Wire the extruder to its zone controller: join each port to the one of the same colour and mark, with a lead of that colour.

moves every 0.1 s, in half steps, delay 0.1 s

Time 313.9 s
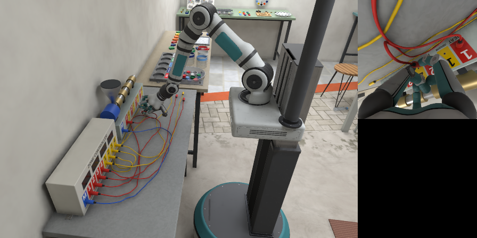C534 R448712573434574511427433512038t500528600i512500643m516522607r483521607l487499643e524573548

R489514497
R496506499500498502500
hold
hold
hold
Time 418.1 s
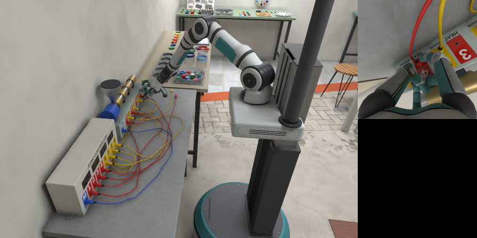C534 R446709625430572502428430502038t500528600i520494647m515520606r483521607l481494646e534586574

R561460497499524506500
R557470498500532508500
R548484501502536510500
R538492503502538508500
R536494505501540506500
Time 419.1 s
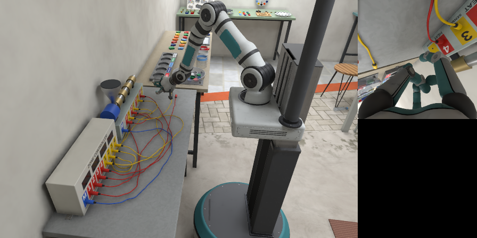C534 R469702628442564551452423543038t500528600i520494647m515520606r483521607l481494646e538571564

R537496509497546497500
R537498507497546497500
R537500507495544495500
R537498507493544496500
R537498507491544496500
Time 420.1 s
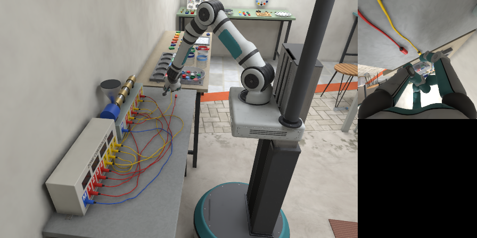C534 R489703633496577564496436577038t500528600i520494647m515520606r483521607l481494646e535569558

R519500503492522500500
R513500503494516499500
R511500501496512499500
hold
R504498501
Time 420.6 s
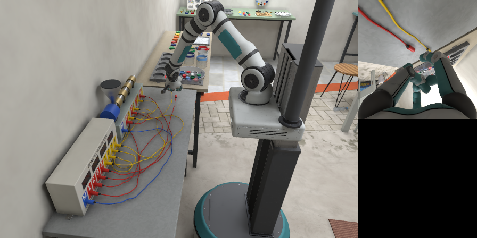C534 R492703634505580560506440580038t500528600i520494647m515520606r483521607l481494646e534570559

hold
hold
hold
R501498498
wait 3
R505506503504500501500
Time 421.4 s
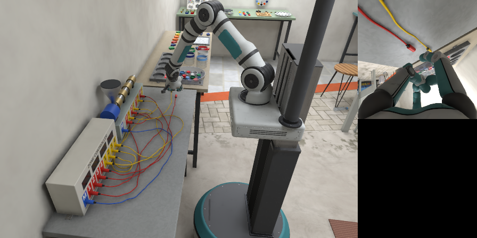C534 R493703634505580560506440580038t500528600i520494647m515520606r483521607l481494646e534570559

R505516505508500500500
R508532508514502499500
R509546512518502500500
R509552512518500500500
R508550508514500499500
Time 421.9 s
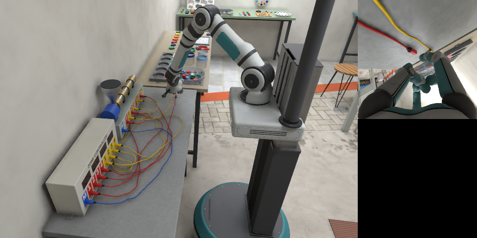C534 R494712637506573568506431572038t500528600i520494647m515520606r483521607l481494646e529579562

R511534503508504500500
R516516500504508501500
R520504497502512500500
R520502497500514500500
R510502498i499499499
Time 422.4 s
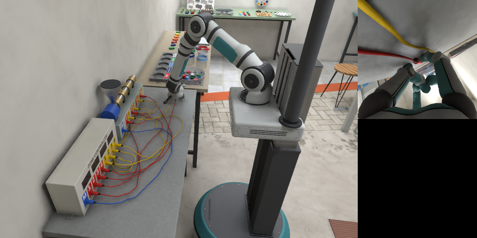C534 R498718638511569572511427568038t500528600i520495647m515520606r483521607l481494646e526584564

R500502498i498498499l499499501
R496502499i498496499l499498501
R498504500i499495500l498496502
Ri501494502l499494502
Ri503493503l499491502
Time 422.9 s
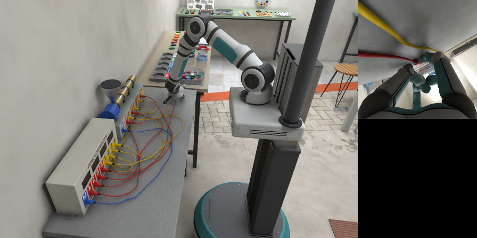C534 R498719638513568572513427567038t500528600i517495645m515520606r483521607l481496646e526585564

Ri505492504l499489502
hold
Ri490504499l510502499
Ri485506493l516504494
Rl514504494
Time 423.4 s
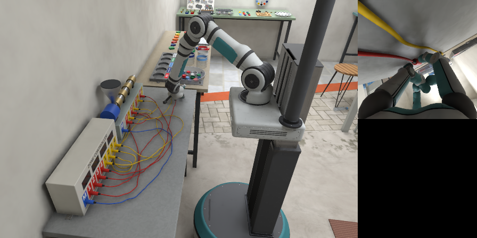C534 R498718637513568572512427567038t500528600i514496646m515520606r483521607l484496647e526584564

Ri491500495l508499497
Ri491498496l507496497
Rl507495498
Ri491499496
Ri491500496
Rl506497498
hold
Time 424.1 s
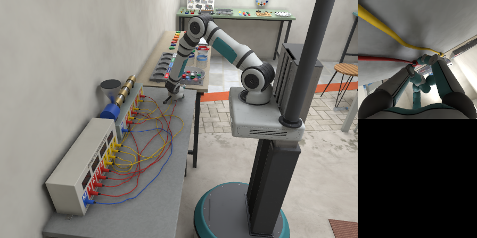C534 R498719638512569572512427567038t500528600i512497645m515520606r483521607l486498646e526585564

hold
Ri481505486l520504487
hold
Ri481505487
Ri482502489l520502488
Rl520501488
hold
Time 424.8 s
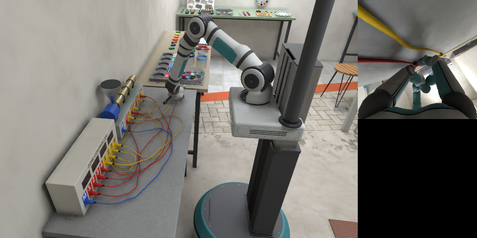C534 R498719638513569572512427568038t500528600i511500644m515520606r483521607l486500646e526585564

hold
hold
hold
R500482498
R498466499500496500500
R486446495500486500500
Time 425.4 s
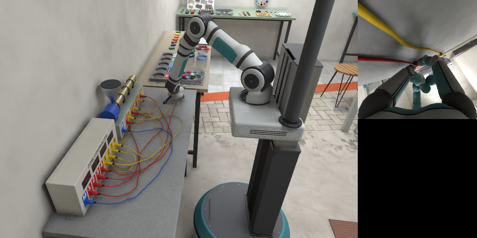C534 R498717638512569572512427568038t500528600i511500644m515520606r483521607l486500646e527582563

R474436494500474500500
R461444493500462500500
R457462492498458500500
R455476493498456500500
R455482493500454500500
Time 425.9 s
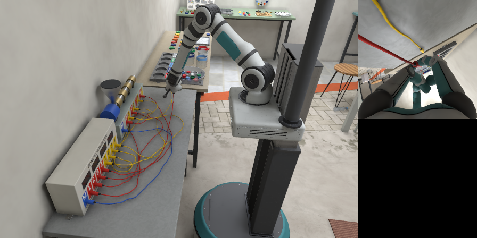C534 R487704636490569571491428569038t500528600i511500644m515520606r483521607l487500646e533571559

R455488495500454500500
R457492494498456500500
R460494489498456500500
R462494487500456500500
R464494480500458500500
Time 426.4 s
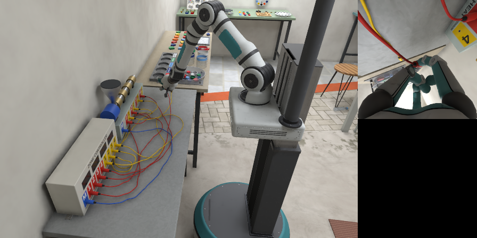C534 R474702633462570560463429559038t500528600i511500644m515520606r483521607l487500646e536570561

R466494471498458500500
R469490456498456500500
R470486446500454500500
R469486433500454500500
R471488423498454500500
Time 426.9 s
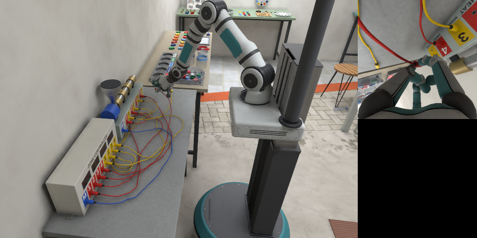C534 R465700622442571540441429539038t500528600i511500644m515520606r483521607l486500646e539567560

R472498418498454499500
R472510418500456498500
R470532429500462500500
R471552448500470500500
R471554468498480500500
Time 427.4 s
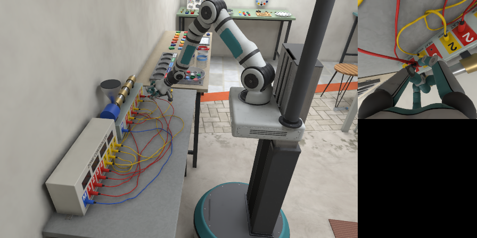C534 R456704601432572515430430515038t500528600i511500644m515520606r483521607l486500646e534571560

R473546484499490502500
R482534494500496502500
R489520499500498500500
R496508499
hold
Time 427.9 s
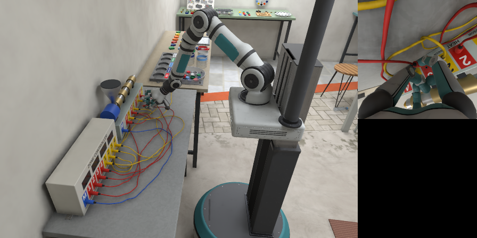C534 R450714598431572509429430510038t500528600i511500644m515520606r483521607l486500646e529579563

hold
hold
hold
R496494501
R492490500
R484484502
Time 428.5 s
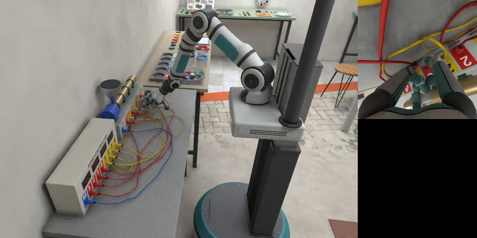C534 R449714598431572509429430510038t500528600i511500644m515520606r483521607l486500646e529578562

R478480503
R476484504
R478492501
R482496502
R488498501
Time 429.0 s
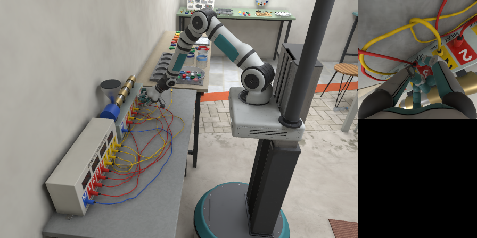C534 R443711599431572509429430510038t500528600i511500644m515520606r483521607l486500646e528579561

R490498500
R492498500
R494496499500498502500
R492496500
hold
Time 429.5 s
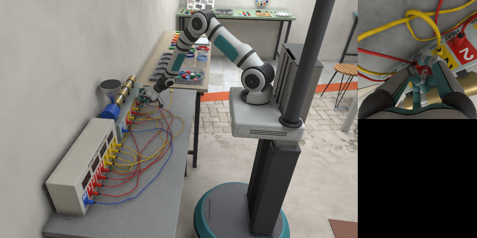C534 R441711599431571509429430509038t500528600i511498644m515520606r483521607l486498646e527579561

hold
R496498499
hold
hold
R492496500
R485494499
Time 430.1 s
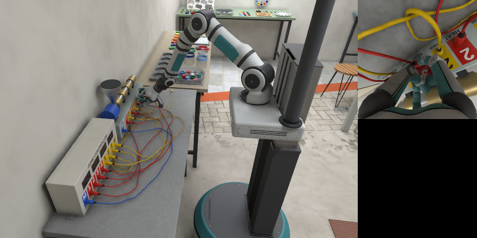C534 R441711599431572509429430509038t500528600i511497644m515520606r483521607l486498646e527580561

R485494499
R485496499
hold
hold
Ri499500497l503501497
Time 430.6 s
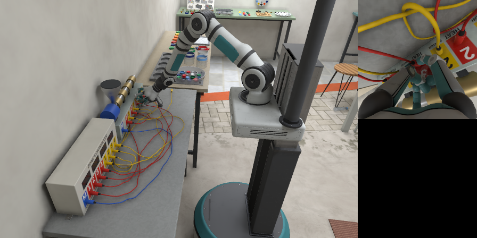C534 R440711599431572509429430509038t500528600i510495645m515520606r483521607l486496646e526580560

Ri510497500l490497500
hold
R498498499500500500500i510498499l490498499
Ri509497499l489498500
R503498503i504499500l486497502
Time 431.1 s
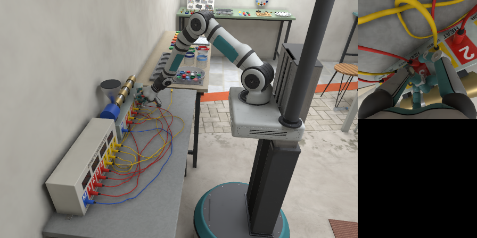C534 R438710598431572509429430509038t500528600i519493644m515520606r483521607l482494644e526580560

Ri501499501l483497505
Rl486497506
Rl490499505
Rl495500504
Rl498501503
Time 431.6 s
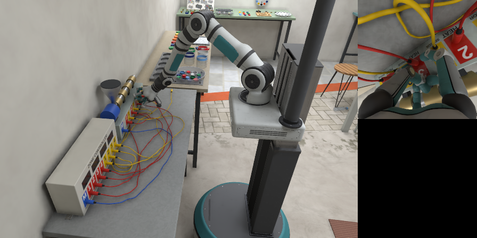C534 R438710598431571509429430509038t500528600i522491644m515520606r483521607l478493645e526580560

Rl500502503
Rl499501503
R506502501l497500504
R515504501l494498503
R525504500500498502500l492495501
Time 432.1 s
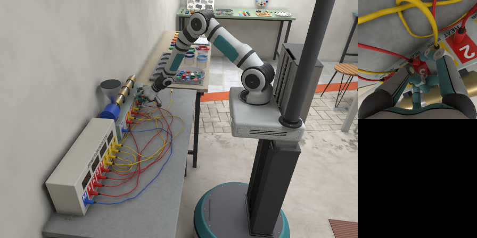C534 R439710599431571509429430509038t500528600i522491644m515520606r483521607l481496648e526580560

R531502499l491494499
R526500498l492493499
R518500498i500501501l496495499
R510500500i499501502l500499500
Rl502501501
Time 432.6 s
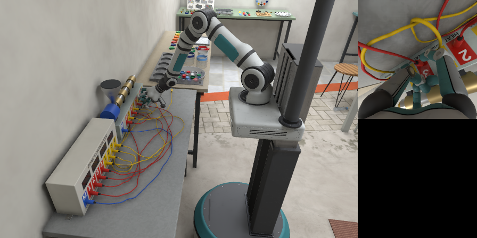C534 R444711598430571509430430508038t500528600i522492644m515520606r483521607l476491646e528578561

Rl502501501
Ri499501501l502501501
Ri490504500l510503500
Rl510503500
Ri490504500l510503500
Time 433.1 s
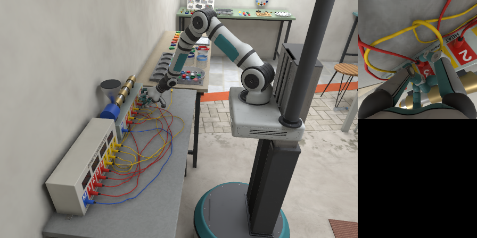C534 R445711599430571509429430509038t500528600i516495647m515520606r483521607l484495647e528578561

Ri489504498l512504497
Ri491503498
Ri492502497l508502497
R502498500500500502500i488503494l512503495
Ri484504491l516505491
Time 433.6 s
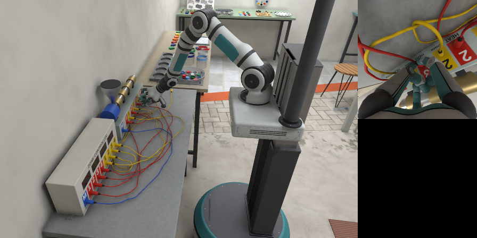C534 R445711599430571509430429508038t500528600i509497647m515520606r483521607l491497647e528578561

Ri481505488l518505489
Ri480504486l520505486
Ri479503486l521503486
Ri479502486l521502486
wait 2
R494496499
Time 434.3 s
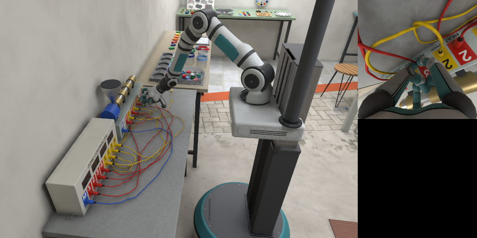C534 R445711599430571509430429508038t500528600i509499647m515520606r483521607l492499647e528578561

R488494501
R482494502
R478494503
R472494503i494505496l506505496
R468492504i490511492l509511492
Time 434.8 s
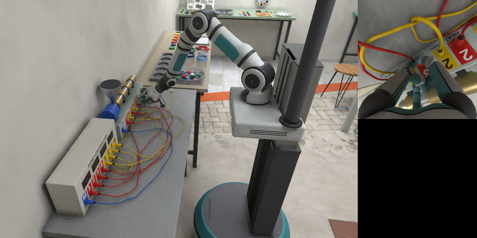C534 R443711599430571509429430509038t500528600i509492647m515520606r483521607l492492647e528579561

R470492503i487518488l512518489
R470492503i485521487l515521486
hold
hold
hold
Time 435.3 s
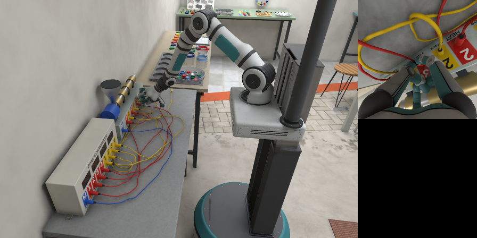C534 R442711599431572509429431509038t500528600i509496646m515520606r483521607l491496645e527579561

hold
R478496501
R486496501
R496496501
R506496499
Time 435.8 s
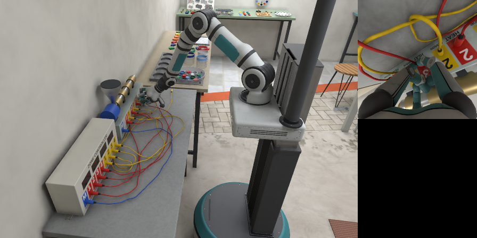C534 R443711599431571509429430509038t500528600i509500645m515520606r483521607l491500645e528579561

R508494498i485511489
R508494498i485509488l515509488
Ri486509488l516508487
Ri485509488l516508487
Ri485508488l516508487
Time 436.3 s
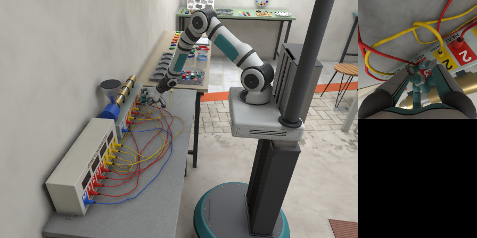C534 R445711599430571509430429508038t500528600i505512641m515520606r483521607l494511641e528578561

Ri488508489l511509489
hold
hold
hold
hold
Ri508482508l493483508
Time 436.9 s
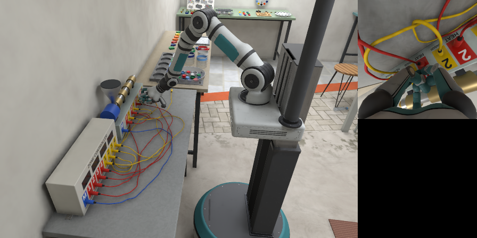C534 R445711599430570509430429508038t500528600i505521637m515520606r483521607l494520637e528578561

Ri507482506l492482507
Ri507482505l492481506
Ri509486504l490486504
Ri509490504l493491503
hold
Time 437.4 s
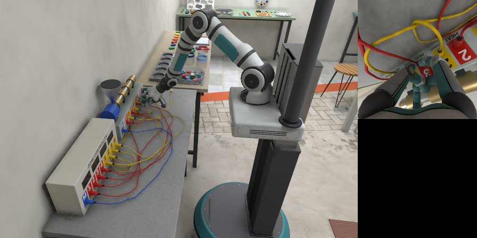C534 R445711599430570509430429508038t500528600i515497645m515520606r483521607l483496646e528578561

hold
hold
hold
R512490499
R525480500500504500500
R541468506500514500500
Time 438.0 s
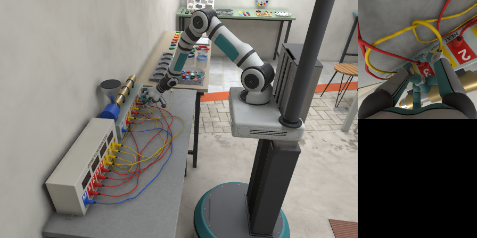C534 R446709599430570510430429509038t500528600i519494647m515520606r483521607l481494647e530576561

R553464514500526498500
R547470525500536498500
R537482532500542498500
R529492534499542496500
R523494535499542496500
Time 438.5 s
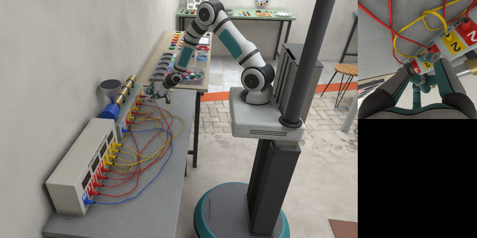C534 R458703606437572529435430530038t500528600i519494647m515520606r483521607l481494647e535568557

R522494538499542496500
R524494539500542498500
R524496539498540499500
R524498539498538499500
R525498543498538499500
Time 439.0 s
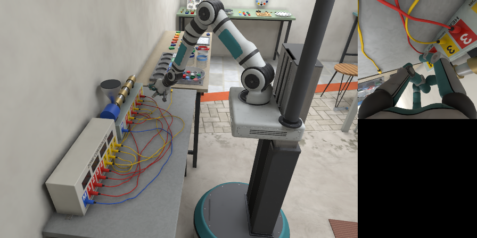C534 R464702617454574549449432554038t500528600i519494647m515520606r483521607l481494647e534568555

R528498547497540497500
R529498551497540497500
R532498554498542499500
R535500559498542499500
R541502564495542497500
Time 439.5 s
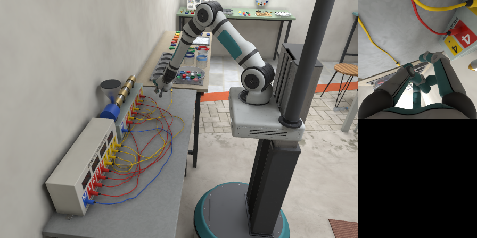C534 R472702631476576560472435571038t500528600i519494647m515520606r483521607l481494647e533571558

R542500568494540499500
R539500567496534499500
R536502561496530499500
R531502550496524501500
R524500537498518500500
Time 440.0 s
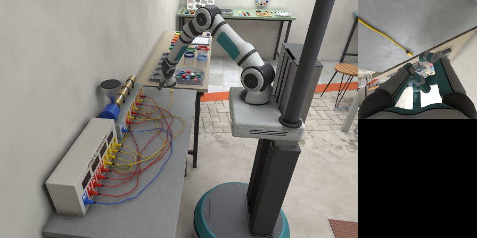C534 R482703649497579561496439579038t500528600i519494647m515520606r483521607l481494647e533577566

R516498525500510500500
R510498514500506500500
hold
R502498500
hold
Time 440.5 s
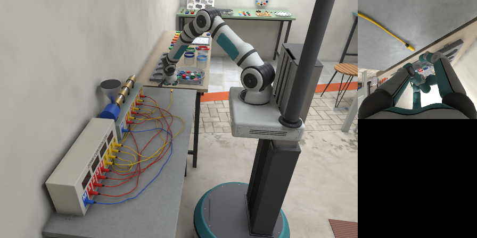C534 R485703655501580560502440580038t500528600i519494647m515520606r483521607l481494647e534579568

hold
hold
R502504500502500500500
R503514503506500499500
R506530509510500500500
R507540511515500501500
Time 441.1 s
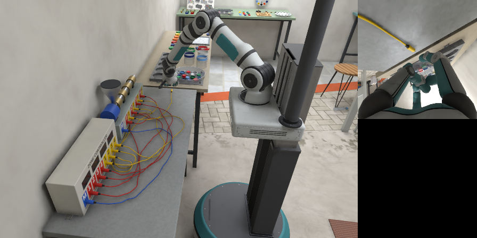C534 R486707656502577563501437577038t500528600i519494647m515520606r483521607l481494647e532582569

R507546511516500500500
R506544509515500501500
R505536505510500500500
R503524503506500501500
R502514501
